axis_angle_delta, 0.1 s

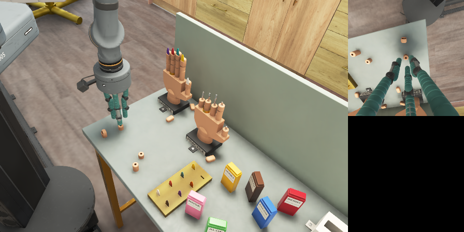R 405 55 61, 0 0 -100, -97 23 0, 27. Base. Camera 625 -529 682, -5 70 -71, 99 11 4

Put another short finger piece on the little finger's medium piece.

position: 0.0 0.0 -0.3
base: 0.0 0.0 0.0
